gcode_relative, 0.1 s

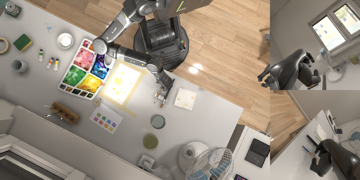R 398 -208 11, 25 -25 -94, 70 71 0, 7, tips 17 31 107, 18 63 108, 6 43 75, -10 40 66, -21 39 60. L 550 157 321, 49 -60 -63, -47 43 -77, 15, tips 17 -26 106, 17 -68 108, 6 -44 75, -10 -40 66, -22 -39 59. Camera 463 -409 1149, -8 3 -100, 31 95 0

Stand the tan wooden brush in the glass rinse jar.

T1 G91 G1 X-0.3 Y-0.6 Z-3.5 A0.0 B0.0 C0.0 S7.2
T2 G91 G1 X0.0 Y0.0 Z0.0 A0.0 B0.0 C0.0 S14.7
